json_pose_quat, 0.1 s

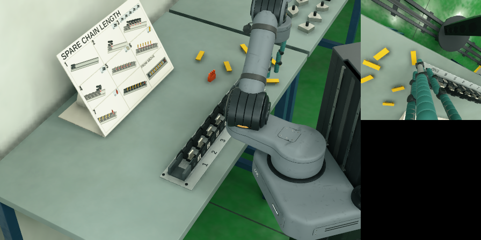R -81 -507 76, 1 1 -100, -41 91 1, 34. Base. Camera 639 940 1272, -20 -72 -67, -96 27 0
{"arm": {"position": [-0.081, -0.507, 0.076], "rotation": [0.006, -0.211, 0.978, 0.006], "gripper": 0.034}, "base": [0.000, 0.000, 0.000]}

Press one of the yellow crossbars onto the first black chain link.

{"arm": {"position": [-0.110, -0.517, 0.064], "rotation": [0.005, -0.138, 0.990, 0.002]}}
